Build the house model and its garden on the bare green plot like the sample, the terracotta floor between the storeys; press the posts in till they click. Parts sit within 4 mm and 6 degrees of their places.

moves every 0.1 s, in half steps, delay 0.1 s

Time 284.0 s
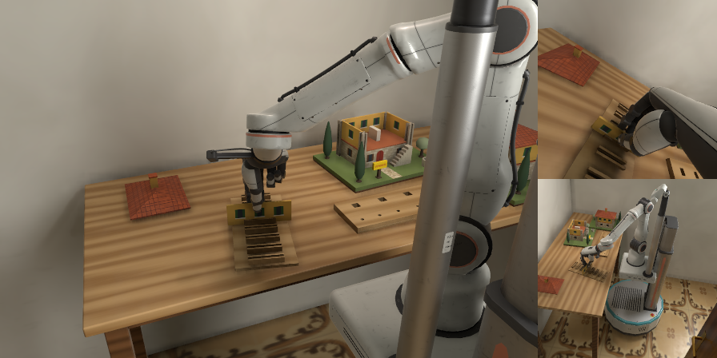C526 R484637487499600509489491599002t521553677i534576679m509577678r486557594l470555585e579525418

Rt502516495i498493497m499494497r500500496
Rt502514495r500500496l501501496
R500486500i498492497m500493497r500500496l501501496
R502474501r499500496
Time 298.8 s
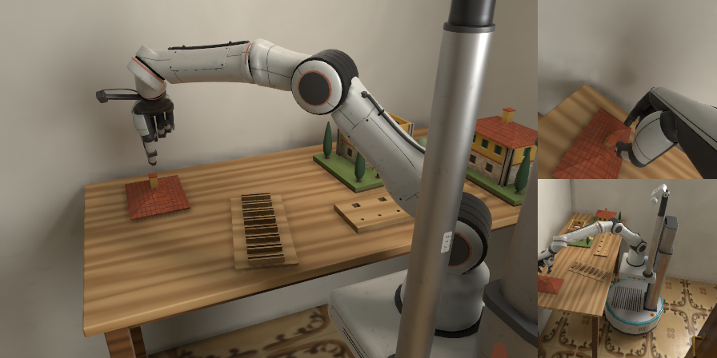C526 R412622526500600500465500594022t521536676i521597678m509562605r486557594l470556585e521553449

R501528498502502501500
R501514498
R501506498
R504502498
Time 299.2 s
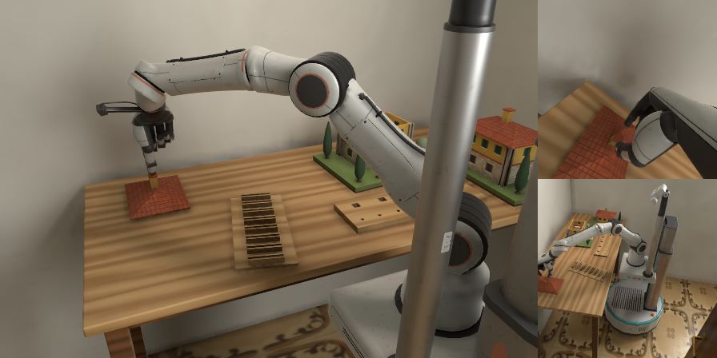C526 R411628526500600500466500594022t521536676i521597678m509562605r486557594l470556585e520554449

R504500498
hold
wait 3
R506496500
hold
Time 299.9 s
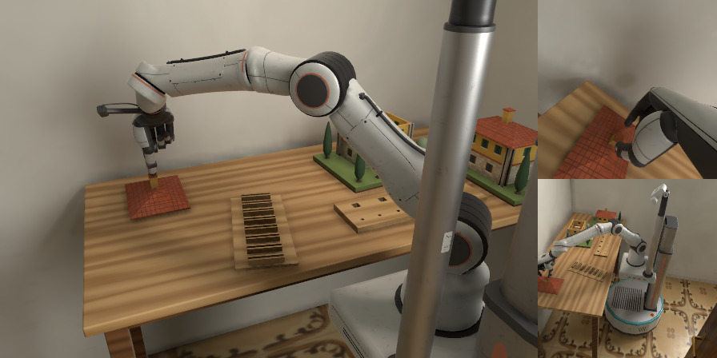C526 R411629526500600500466500594022t521536676i521597678m509562605r486557594l470556585e520554449

R503496500
hold
hold
R503510497
R502522494499498502500
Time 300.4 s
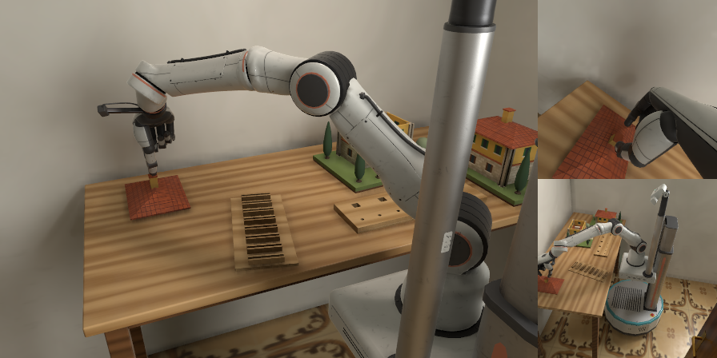C526 R411628526500600500466500594022t521536676i521597678m509562605r486557594l470556585e520553449

R501528496
R501524498
R501522498
R503514497
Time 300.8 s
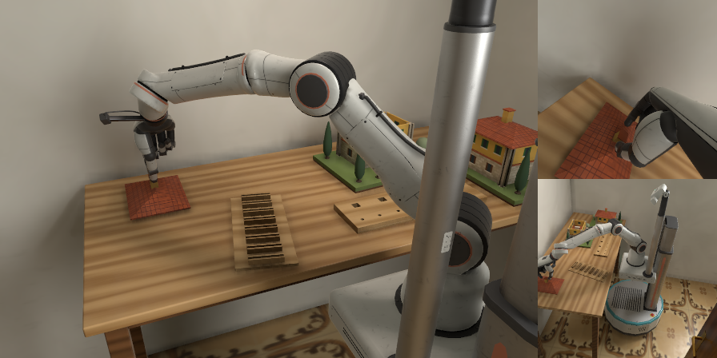C526 R411634525499600500465500594022t521536676i521597678m509562605r486557594l470556585e520554449

R504504498
R503498500
hold
hold
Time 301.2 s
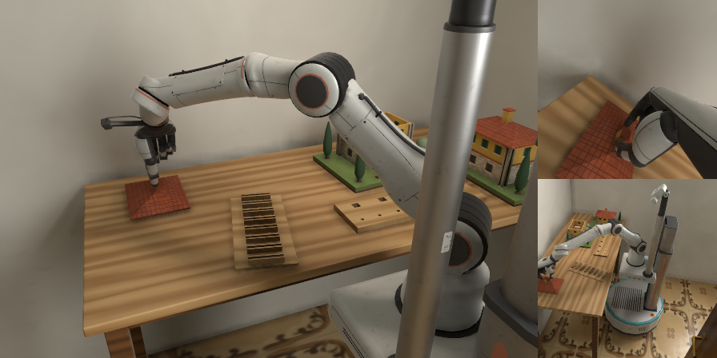C526 R411637525499600500465500594022t521536676i521597678m509562605r486557594l470556585e519554449

Rt500502500i500498500
Rt500504500i500496500
Ri500496500
Rt500503500i500496500
Rt500503500i500496500
Rt500503500i500496500
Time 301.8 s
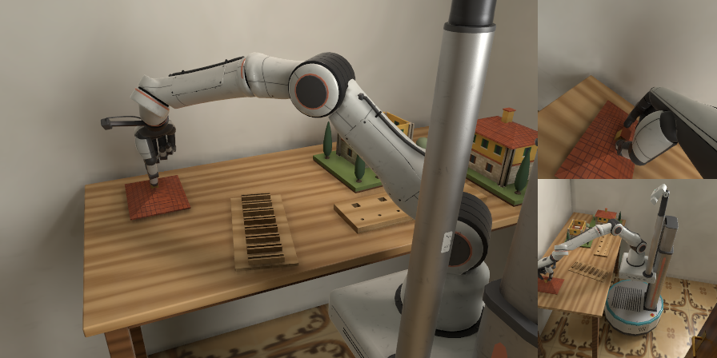C526 R411637525499600500465500594016t522540676i522593678m509561605r486557594l470556585e519554449

Rt500503500i500495500
Rt500503500i500495500
Rt500503500i500495500
Rt499498500i500495500
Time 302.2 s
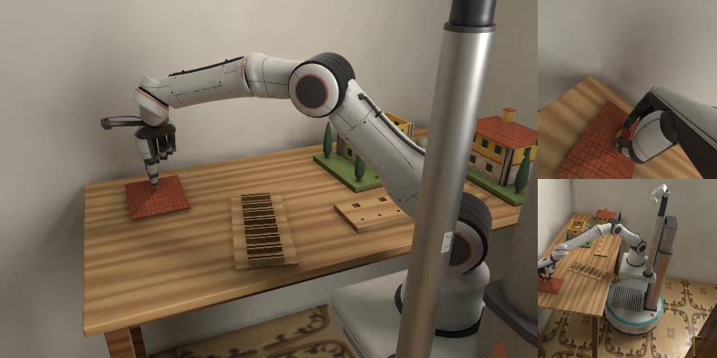C526 R411637525499600500465500594011t522543676i522588678m509561605r486557594l470556585e519554449

Ri500495500
Rt500498500i501495500
Ri501494500
Rt501504500i501496499r500500499l500500499
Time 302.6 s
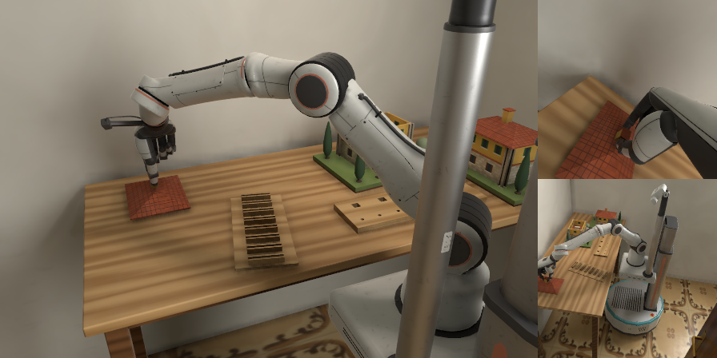C526 R411636525499600500465500594010t521541676i522583679m509562605r486557594l470556585e519554449

Rt501510498i501492497m500500497r500501496l500500497
Rt501515497i502488495m500500495r500500496l501500496
R501494498t501515496i502487495r500500496l501501496
R501480498t501515496i502486495m500500495r500500496l501501496
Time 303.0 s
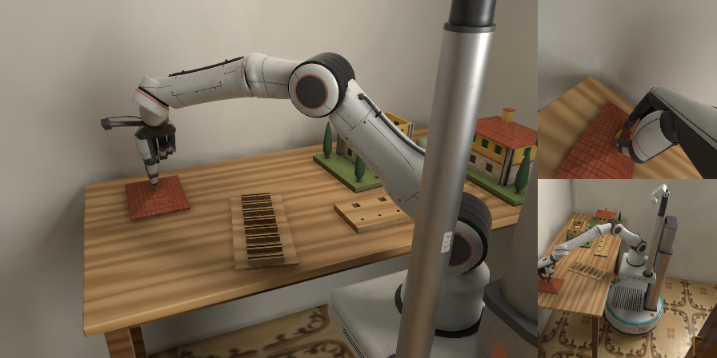C526 R411637525499600500465500594006t522543676i523580678m509562602r486557591l470556582e519554449

R503464500m500500496r500500496
R506438500m500500496r500501496l501501497
R511422502500502500500m500500496r500501496l500501497
R526418507500508500500
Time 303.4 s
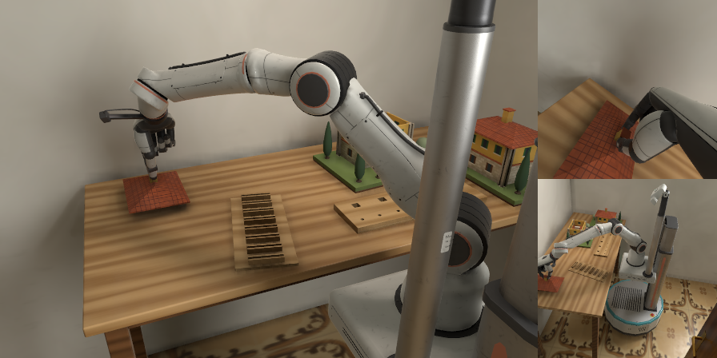C526 R412630525499600500465500594005t521544676i523580678m509562597r486557586l470557578e520553449

R545428513500512500500m500500496r499501496l500501497
R561442519500514500500m500500496l500501497
R571454522501518498500
R577468522498520499500m500501497r500502498l500501498
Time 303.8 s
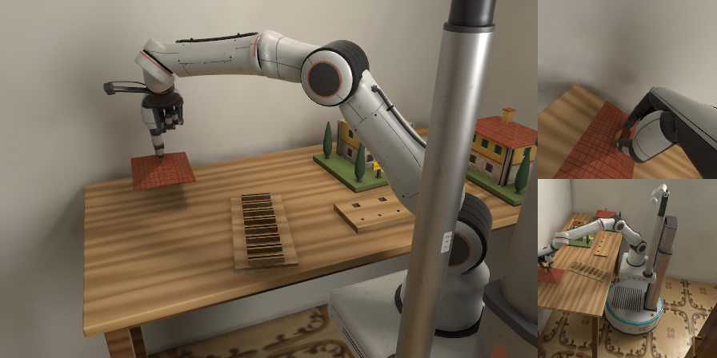C526 R420616528499600500473499596006t521544676i523580678m509562593r486558582l469559574e526548447

R579478522498520499500
R582480524500520497500
R582480524500522497500
R581482523500522497500
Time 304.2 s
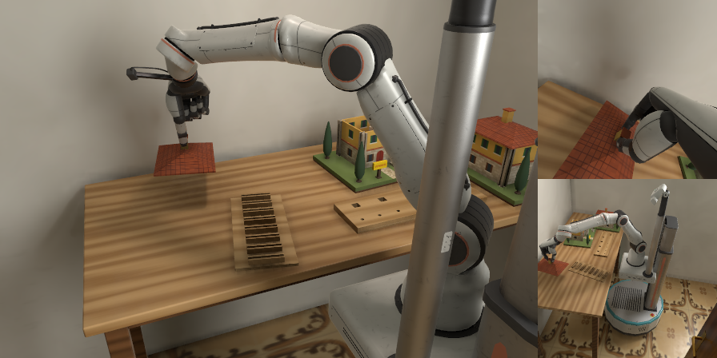C526 R437611534499600500488500599006t521544676i523580678m509563590r486560580l469560572e535541446

R581482523500520497500
R581482523500520497500
R582482524500522500500
R581482523500522500500
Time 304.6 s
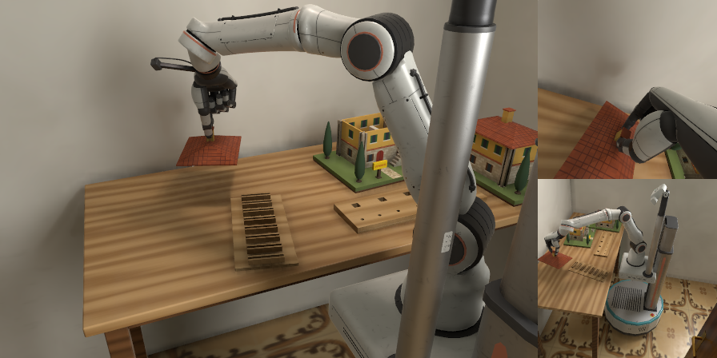C526 R454607539499600500504500600006t521544676i523580678m509563590r486560580l469560572e543537444

R582480524500522497500
R581480526500520497500
R582482524500520497500
R581482523500520497500
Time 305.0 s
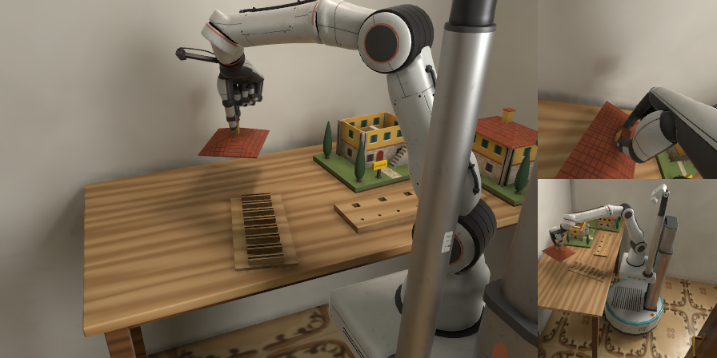C526 R471604545499600500520500598006t521544676i523580678m509563590r486560580l469560572e549533443

R580482524500522497500
R581482526498522499500
R582482524500522500500
R581480523501520498500
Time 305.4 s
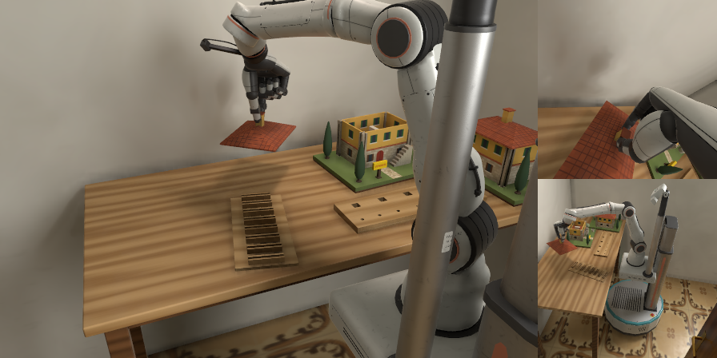C526 R489601550499600500535500594006t521544676i523580678m509563590r486560580l469560572e555532442

R581482523500520497500
R580482524500520497500
R581482526500522497500
R581480523500522500500
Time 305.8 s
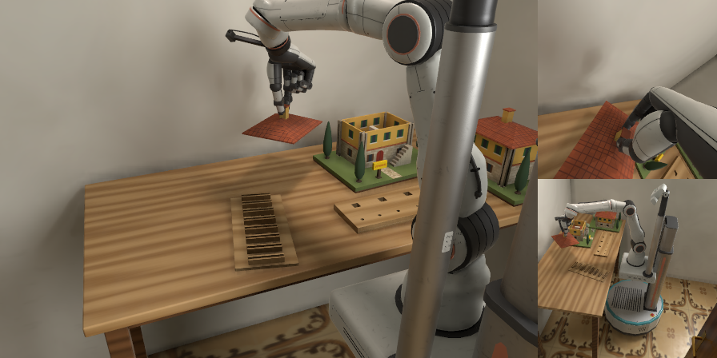C526 R506598556499600500549500587006t521544676i523580678m509563590r486560580l469560572e559531442

R581480523500520500500
R580482524500520497500
R580482524500522497500
R581482523501522498500
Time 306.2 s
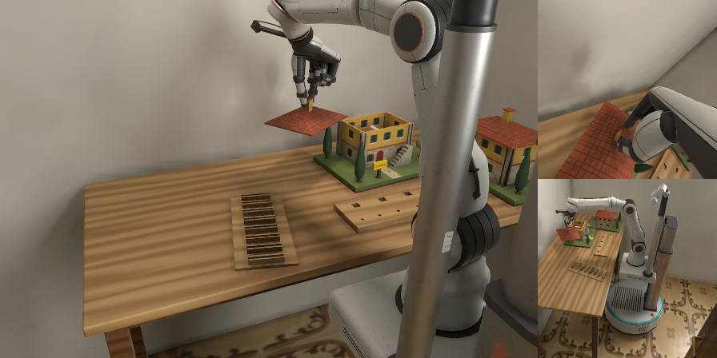C526 R524595561499600500563500578006t521544676i523580678m509563590r486560580l469560572e562530444

R579480522501520498500
R578482523501520498500
R578482523498520499500
R580482524498520499500
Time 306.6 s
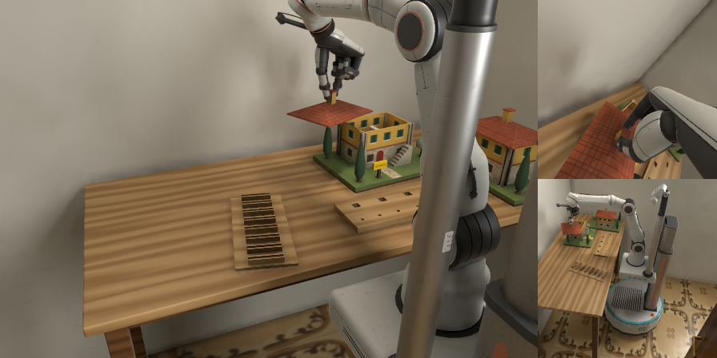C526 R541591567499600501574500567006t521544676i523580678m509563590r486560580l469560572e565531446

R580482524501520498500
R578484523501522498500
R581486523501522498500
R580498524501520498500
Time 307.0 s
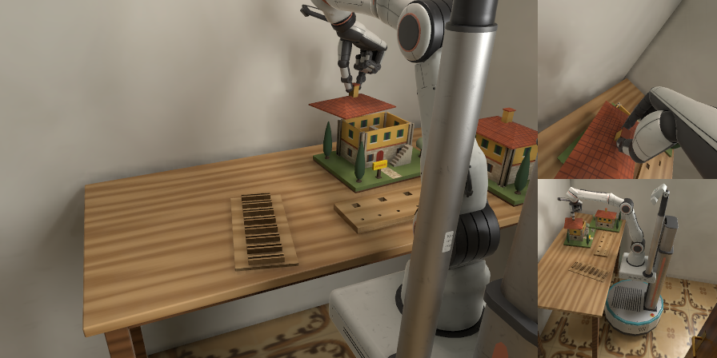C526 R559588572499600501584500554006t521544676i523580678m509563590r486560580l469560572e567532452

R574514522500518497500
R553534515498514499500
R530544508500508500500
R511540502501504498500
